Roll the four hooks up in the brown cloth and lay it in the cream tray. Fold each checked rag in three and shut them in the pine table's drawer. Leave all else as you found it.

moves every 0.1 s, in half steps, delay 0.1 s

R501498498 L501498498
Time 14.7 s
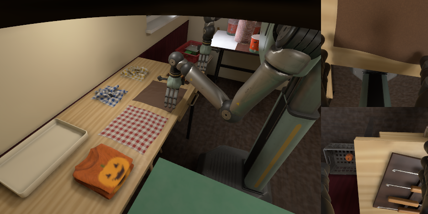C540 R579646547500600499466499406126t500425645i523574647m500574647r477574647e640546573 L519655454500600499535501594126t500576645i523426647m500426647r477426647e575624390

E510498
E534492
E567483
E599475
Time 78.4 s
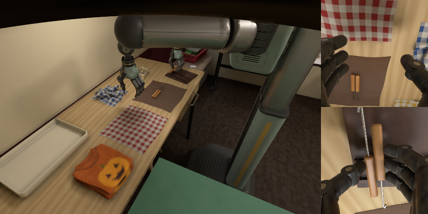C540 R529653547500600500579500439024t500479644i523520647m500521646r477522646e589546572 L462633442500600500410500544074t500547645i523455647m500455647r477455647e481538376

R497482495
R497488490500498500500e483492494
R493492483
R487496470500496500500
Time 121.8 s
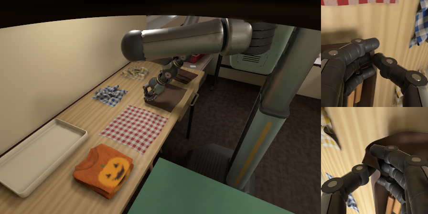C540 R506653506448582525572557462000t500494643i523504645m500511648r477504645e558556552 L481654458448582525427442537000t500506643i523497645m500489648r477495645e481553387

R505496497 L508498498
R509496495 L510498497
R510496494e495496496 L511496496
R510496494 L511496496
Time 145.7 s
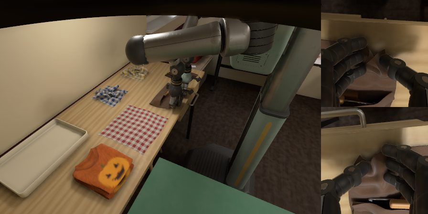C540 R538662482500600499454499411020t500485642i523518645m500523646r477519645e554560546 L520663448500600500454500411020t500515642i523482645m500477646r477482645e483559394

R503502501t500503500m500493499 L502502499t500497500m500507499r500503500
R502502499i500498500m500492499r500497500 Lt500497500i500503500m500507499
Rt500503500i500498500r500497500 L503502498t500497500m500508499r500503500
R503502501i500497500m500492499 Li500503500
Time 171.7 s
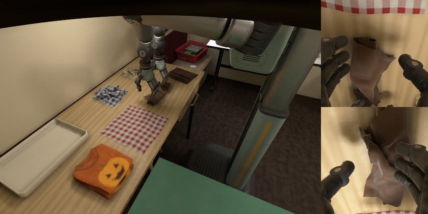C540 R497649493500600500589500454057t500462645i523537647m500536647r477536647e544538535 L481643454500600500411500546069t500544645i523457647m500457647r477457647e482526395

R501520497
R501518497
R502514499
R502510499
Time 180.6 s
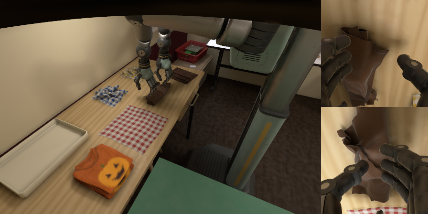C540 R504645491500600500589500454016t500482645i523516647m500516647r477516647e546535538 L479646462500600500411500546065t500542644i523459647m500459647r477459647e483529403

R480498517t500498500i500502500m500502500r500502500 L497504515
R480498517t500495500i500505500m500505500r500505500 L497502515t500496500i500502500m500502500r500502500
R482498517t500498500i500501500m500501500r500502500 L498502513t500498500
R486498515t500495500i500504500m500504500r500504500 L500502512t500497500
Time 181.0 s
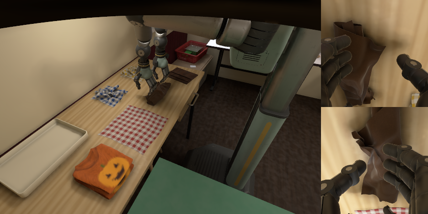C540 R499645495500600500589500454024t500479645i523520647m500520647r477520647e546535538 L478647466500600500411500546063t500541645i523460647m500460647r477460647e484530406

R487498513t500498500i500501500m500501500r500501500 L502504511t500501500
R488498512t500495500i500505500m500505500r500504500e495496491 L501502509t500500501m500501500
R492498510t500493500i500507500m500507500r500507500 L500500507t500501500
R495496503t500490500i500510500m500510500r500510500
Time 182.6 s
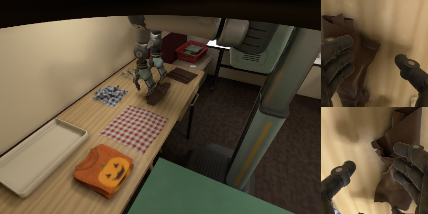C540 R494649502502600499589498454053t500464645i523534647m500534647r477534647e545537537 L476652470504600498411504546057t500538645i523463647m500463647r477463647e485535412

R499518505t500501500i500499500m500499500r500499500 L500514500500500496500t500498500i500503500m500503500r500503500
R501518502 L500516500t500497500i500502500m500502500r500502500
R502520499 L502516499t500499500i500501500m500501500r500501500
R502520499 L502516499t500499500i500501500m500501500r500501500
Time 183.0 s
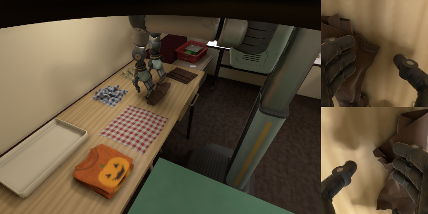C540 R493653504503600499589497454050t500465645i523533647m500533647r477534647e545540537 L475655470507600497411507546052t500536645i523466647m500466647r477465647e486538414

R502520499 L503518498i500501500r500501500e499524505
R502520499 L503518498e499528503
R502520499 L502514499e499526503
R502516499 L502510499e499524503
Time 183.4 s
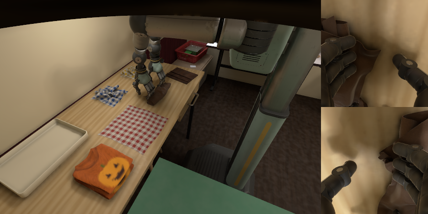C540 R493658504503600499589497454050t500465645i523533647m500533647r477533647e544543536 L476660470507600497411507546051t500535645i523466647m500466647r477466647e486542414

R504512500 L503510498e500518504
R502506499 Le500512504
hold
hold
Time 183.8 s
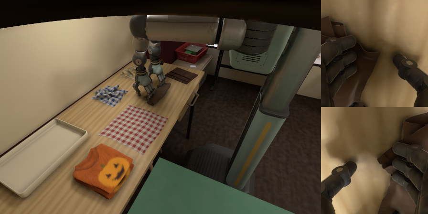C540 R493661504503600498589497454050t500465645i523533647m500533647r477533646e544545535 L476662470507600497411507546051t500535645i523466647m500467647r477467647e486545413

hold
hold
R504500500t500502500i500498500m500498500r500498500 Lt500498500i500502500m500502500r500502500
R506500499t500503500 L505500497t500497500
R506500499t500501500r500499500 Lt500493498i500503499m500504499r500504499
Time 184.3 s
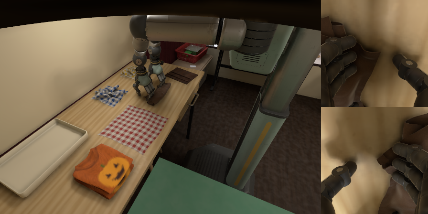C540 R494661504503600498589497454049t500466645i523532647m500532647r477532646e544545535 L476662470506600497411507546049t500534645i523467647m500468647r477468647e486545413

R505500497t500504500i500496500m500496500r500496500 L505498497t500497500i500503500m500503500r500503500
R507500496t500502500i500498500m500499500r500499501 L505498497t500499500i500501500m500501500r500501500
R507500496t500506499i500497499m500497499r500498500 L505498497t500497500i500502500m500502500r500502500
R505500497t500502500i500497500m500498500 L508500498t500499500i500501500
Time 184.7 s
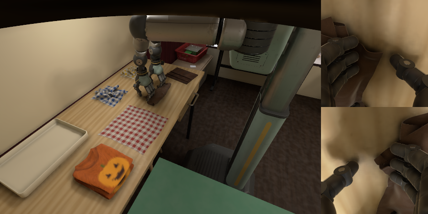C540 R494661503503600498589497454044t500468645i523530647m500530647r477529646e544545536 L476662469506600497411507546044t500531645i523469646m500470647r477470647e485545413

R505500497t500505500i500495500m500495500r500496500 Lt500496500i500504500m500505500r500505500
R505500497t500505500 L505500497t500496500i500505500m500505500r500505500
R505500497i500495500m500495500r500496501 L505498497t500496500m500505500r500505500
R506500499500500500500t500505500i500495500m500496500r500496501 L507498496t500496500i500505500m500505500r500505500
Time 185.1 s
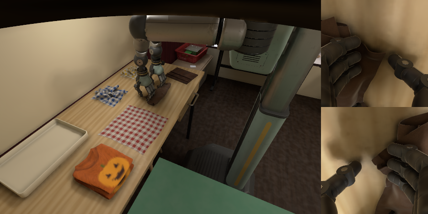C540 R495661503503600498589497454035t500473645i523526647m500525646r477525646e544545536 L477662469507600497411507546036t500528645i523473646m500474647r477475646e485545412

R506500499t500502500i500499500m500499500r500500501 Lt500496500i500505500m500505500r500505500
R505500497t500505499i500497500m500498500r500498500 L505500497t500496500m500504500
R505500497t500502500m500498500r500498500 L505500497t500496500i500505500m500505500r500504500
R505500497t500504500i500495500m500496500r500495500 L505500497t500496500i500504500
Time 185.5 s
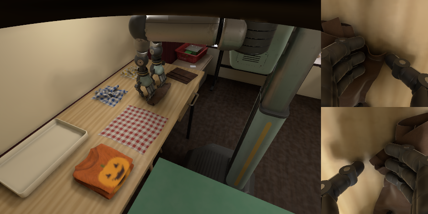C540 R496661503503600498589497454027t500477644i523522647m500522646r477522646e545545536 L478662469507600497411507546025t500523645i523479646m500480647r477480646e485545412

R505500497t500504500i500495500m500496500 L505500497t500496500i500504500m500504500r500504500
R505500497i500495500m500496500r500496500 L507500496t500496500i500504500
R505500497t500504500i500495500m500496500r500496500 Lt500496500i500504500m500504500r500504500
R506500499t500504500m500496500r500496500 L505500497t500496500i500504500
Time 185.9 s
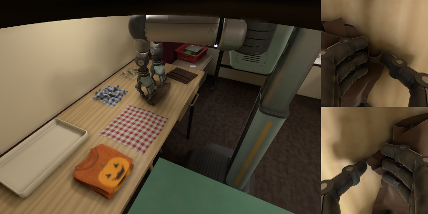C540 R497661502503600498589497454019t500481644i523516647m500517646r477517646e545545537 L479662468507600497411507546017t500519645i523483646m500484646r477484646e485545411

R506500499i500496500m500496501r500496501 L506498499t500496500i500504500m500504500r500504500
R505500497t500504501i500497500m500496501r500496501 L508498498t500496500i500504500
R505500497t500501500m500499500r500499500 Lt500499500i500501500m500501500r500500501
R505500497t500506498i500496499m500497499r500497499 L505500497t500495498i500503499m500503499r500502499
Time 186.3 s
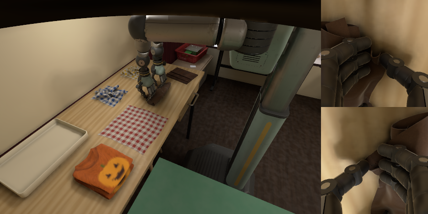C540 R498661502503600498589497454011t500484645i523513647m500513647r477513647e545545537 L480662468507600497411507546010t500515645i523487646m500487646r477488646e485545411

R505502497t500511496i500493498m500495498r500495498 L505500497t500491496i500504498m500505498r500504498
R506502499t500511496m500495498 L505500497t500490496i500505498m500506498r500505498
R506500499 L505500497
Ri500497499m500497499r500497500 Lt500496499
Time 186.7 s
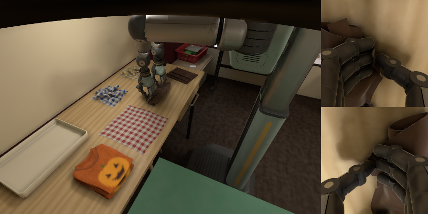C540 R498661501503600498589497454000t500492642i523507645m500510646r477509645e545545537 L481662467507600497411507546001t500509642i523491645m500490645r477491645e485545410

Rm500496499 Lt500496499r500501500
Rt500504499r500498500 Li500501500m500504499r500501500
Ri500499500
Ri500499500 L502498499i500502500r500501500
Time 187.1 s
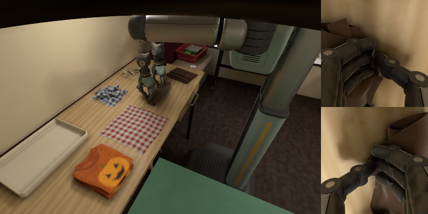C540 R498661501503600498589497454000t500493642i523505645m500510646r477507645e545545537 L481662467507600497411507546001t500508642i523492644m500490646r477493644e485545410

Ri500498500m500495499r500498500 Lt500496498r500501500
Rt500504499 Lm500505498
Lr500501500
Rt500505498i500499500r500498500
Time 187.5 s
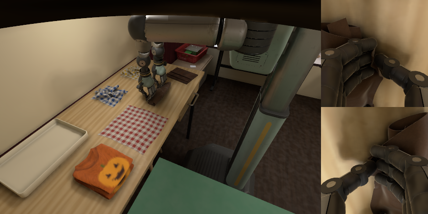C540 R499661501503600498589497454000t500494642i523504645m500509646r477506645e545545537 L481662467507600497411507546001t500508642i523494644m500490646r477494644e485545410

Ri500499500m500494498
Rt500505498 Lt500495498
Ri500499500
Rt500505498
Ri500499500r500498499
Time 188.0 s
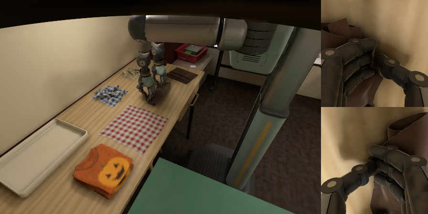C540 R499661501503600498589497454000t500495642i523502645m500509646r477505645e545545537 L481662467506600497411507546001t500508642i523494644m500490646r477494644e485545410

Rm500494498 Lr500501500
R502498499i500499500m500494498 L503496498
R503492498 L503490498
R506486499r500499500 L503484498501500502500
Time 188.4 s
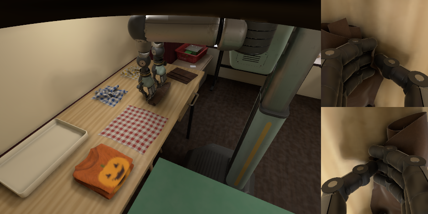C540 R499661501503600498589497454000t500496642i523502645m500508646r477503644e545545538 L481662467507600497411507546001t500508642i523494644m500490646r477495644e485545410

R506482499t500504499m500494498 L505482497
R506480499 L507480496501500502500
R506480499i500499500e497482499 L507480496
R508478498t500504498r500499500e498480501 L508478493501500502500
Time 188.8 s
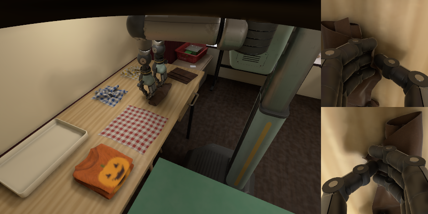C540 R500657501503600498589497454000t500497642i523501645m500509647r477503644e546542539 L482658467505600498411506546001t500508642i523494644m500490646r477495644e484542408

R511478496t500504498m500492497e502486503 L509478492500500504500
R513478495501500502500i500499500r500499500e505490509 L511478491
R515480494t500504498 L514478492501500502500
R511488496
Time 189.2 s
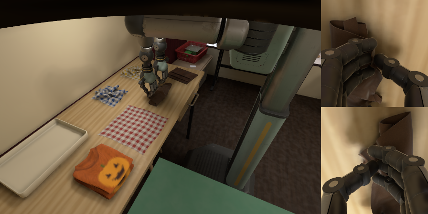C540 R502653500502600499589498454000t500497642i523500645m500509647r477502644e547539540 L484654465503600498411504546001t500508642i523494644m500490646r477495644e483539406

L503494498
Rt500500501i500502501m500495498r500502501
Rt500497502i500503502m500496499r500503502
Rt500497501i500503501
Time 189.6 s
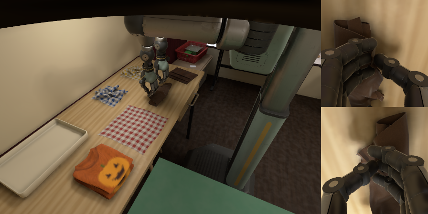C540 R502652500502600499589498454000t500496643i523501645m500509647r477503645e547538541 L484653465503600499411503546001t500508642i523494644m500490646r477495644e483538405

R502496499t500496501i500504501m500498499r500503501 L505494497
R501494497i500504501 L509488492501500502500
R499492498501500502500t500494501i500508500m500502499r500506500 L511484491
R498492497t500497501i500504500m500500499r500503500 L511480491502500503500
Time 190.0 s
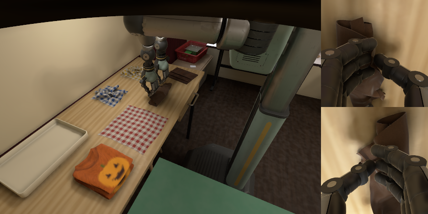C540 R502651500502600499589498454000t500492644i523505646m500509647r477506646e547538540 L485651464503600499411503546001t500508642i523494644m500490646r477495644e483538404

R498492497t500494501i500506500m500503500r500506501 L513480490
R498492497t500497501i500503501m500501501r500502501 L513480487
R496490498t500495500i500505500m500505500r500505500 L513482487499500503500
R496490498t500499500i500502500m500502500r500501500 L514484489
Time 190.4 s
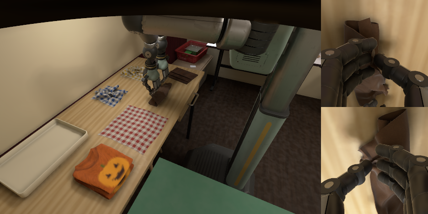C540 R501650499501600499589499454006t500487645i523511647m500511647r477511647e547537540 L488647462500600500411500546001t500508642i523494644m500490646r477495644e482534400

R499490498501500502500t500496500i500504500m500504500r500505500 L519488489
R499490498t500499500i500501500m500501500r500502500 L520488486
R496490498t500495500i500504500m500504500r500505500 L520490486
R496492498t500499500i500501500m500501500r500501500 L521490488
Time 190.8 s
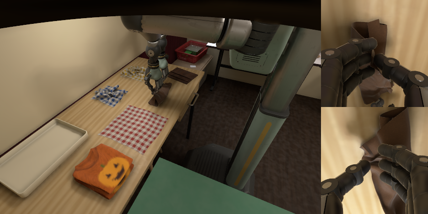C540 R500648499501600500589499454011t500485645i523514646m500514647r477514647e547536540 L491645459500600500411500546001t500508642i523494644m500490646r477495644e482533398

R498492497t500495500i500504500m500504500r500504500 L522490487
R498492497t500499500i500501500m500501500r500501500 L522490487
R499492498501500502500t500495500i500505500m500505500r500504500 L519492489
R499494498t500493500i500507500m500507500r500507500 L516494491
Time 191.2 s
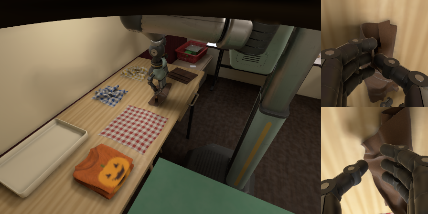C540 R499646498500600500589500454017t500482645i523517646m500517647r477517647e546535539 L496643456500600500411500546001t500508642i523494644m500490646r477495644e482532396

Rt500490500i500510500m500510500r500510500 L510496494
R502498499t500488500i500512500m500512500r500512500
hold
L502500499
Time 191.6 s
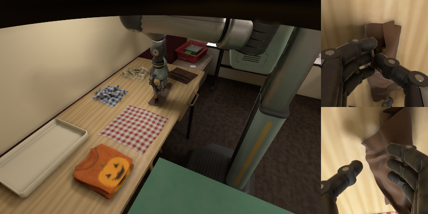C540 R499646498500600500589500454037t500472645i523527646m500527647r477527647e546535539 L497642456500600500411500546001t500508642i523494644m500490646r477495644e482532395

hold
hold
R498502501497500495500t500499500
R494508501494500490500t500499500i500501500m500501500r500501500
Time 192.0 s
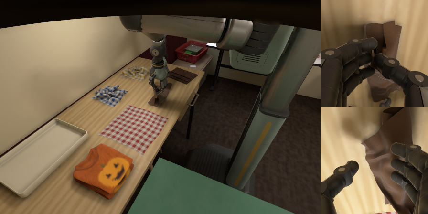C540 R499646498501600500589500454045t500468645i523531646m500531647r477531647e546535539 L497643456500600500411500546001t500508642i523494644m500490646r477495644e482532395

R491512501493500488500
R489514502495500487500t500498500i500501500m500501500r500501500
R489514502495500487500i500501500
R488514500493500488500i500501500m500501500r500501500
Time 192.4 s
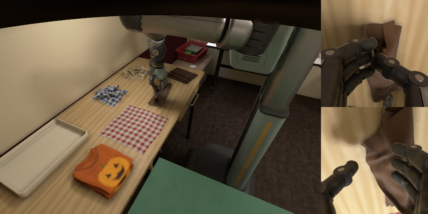C540 R496649498510599495588488454047t500467645i523531646m500531647r477531647e544538535 L497643456500600499411500546001t500508642i523494644m500490646r477495644e482532395

R489514502493500488500 L502498499501500502500
R491514501495500487500t500499500i500501500m500502500r500501500
R491512501495500487500i500501500m500501500r500501500
R493508500494500490500
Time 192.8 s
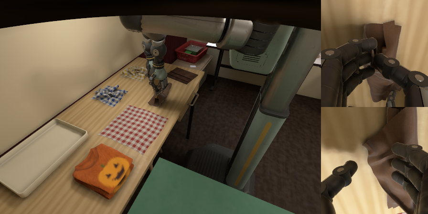C540 R494653499522597489586476455049t500466645i523532646m500533647r477532647e539544527 L497643456500600500411500546001t500508642i523494644m500490646r477495644e482532395

R496504500496500493500
R501500502
hold
hold
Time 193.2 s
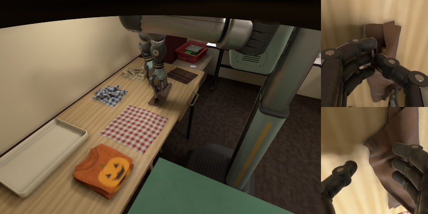C540 R493654499525596488585472456049t500466645i523533646m500533647r477532647e538545524 L497643456500600500411500546001t500508642i523494644m500490646r477495644e482532395

hold
R503496498 L507500496
R505494497501500502500 L512502493
R508492498502500503500 L517502490
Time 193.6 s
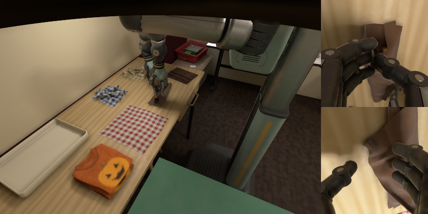C540 R493653498525596488585472456049t500466645i523533646m500533647r477532647e538545524 L497643455500600500411500546001t500508642i523494644m500490646r477495644e482532395

R508492498 L522502490
R508490498499500503500 L522504490
R510490497499500503500 L521506488
R510490497501500502500 L520506486e500498500
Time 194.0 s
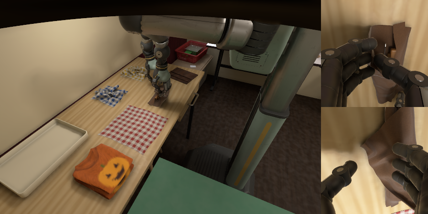C540 R494652498522597488586475456049t500466645i523533646m500533647r477532647e539543526 L501644453500600500411500546001t500508642i523494644m500490646r477495644e482533394

R510490497501500502500 L521506488
R510490497501500502500 L520508491
R510490497501500502500 L519512489
R510490497501500502500 L519514489
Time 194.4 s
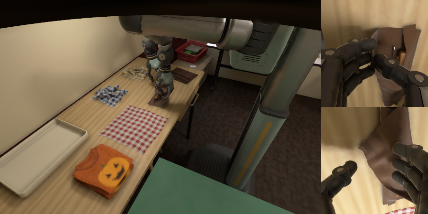C540 R496650497521597489586476455049t500466645i523533646m500533647r477532647e540541529 L505646450499600500411500546001t500508642i523494644m500490646r477495644e481533394

R508490498502500503500 L521516488
R507490496 L520516491
R507492496 L518516492
R508494498501500502500 L516514491
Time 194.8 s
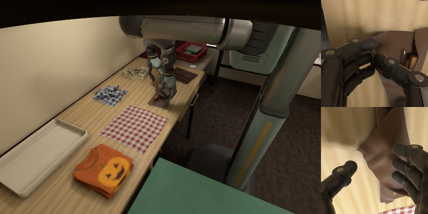C540 R497648496520598490587478455049t500466645i523533646m500533647r477532647e541540531 L509650448499600500411500546001t500508642i523494644m500490646r477495644e481537395

R508494498 L514512492
L509506495
hold
hold
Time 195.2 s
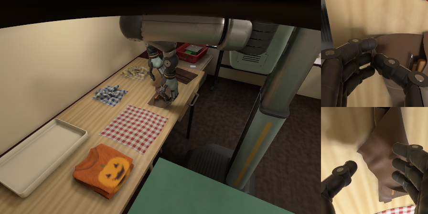C540 R498647496519598491587479455049t500466645i523533646m500533647r477532647e542539532 L511652447500600500411500546001t500508642i523494644m500490646r477495644e481538395

hold
hold
L501500502
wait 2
L503498501
hold
Rt500498500i500502500m500502500r500502500
R498500497499500498500
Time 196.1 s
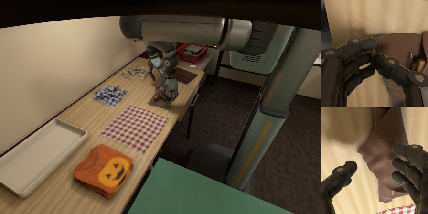C540 R498647496519598490587479455049t500466645i523533646m500533647r477533647e542539532 L511652447500600500411500546001t500508642i523494644m500490646r477495644e481539395

R496504493498500497500
R494508490497500495500t500498500i500502500m500502500r500502500
R491510489497500495500
R490510487497500495500t500497500i500503500m500503500r500503500
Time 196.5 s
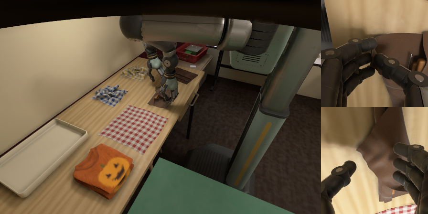C540 R497648495521597489586476455052t500464645i523534646m500534647r477534646e540541529 L511652447499600500411500546001t500508642i523494644m500490646r477495644e481539395

R492510486498500497500t500498500i500501500m500501500r500501500
R492510486498500497500t500496500i500503500m500503500r500503500
R490510487497500495500t500498500i500501500m500501500r500501500
R490510487497500495500t500496500i500504500m500504500r500504500
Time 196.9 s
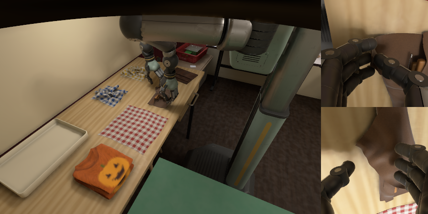C540 R494651492525596487585472456056t500462645i523536646m500536647r477536646e538544523 L511652447499600500411500546001t500508642i523494644m500490646r477495644e481539395

R492510486497500495500t500499500i500502500m500502500r500502500
R494508490497500495500t500496500i500504500m500504500r500504500
R496504493498500497500t500497500
R498502497
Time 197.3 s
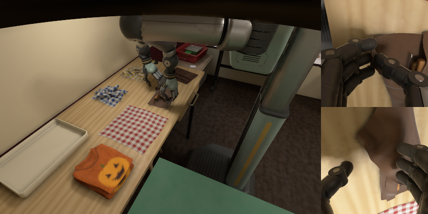C540 R492654489530594485584467457061t500460645i523539646m500539647r477539646e535548515 L511652447500600500411500546001t500508642i523494644m500490646r477495644e481539395

R502500499
hold
hold
hold
R506502494
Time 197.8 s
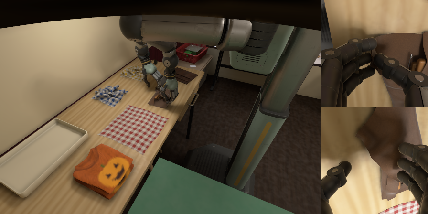C540 R491654489530594484584466457066t500458645i523541646m500541647r477541646e535548513 L511652447500600500411500546001t500508642i523494644m500490646r477495644e481539395

R509504488
R511508484
R510508482
R512508481
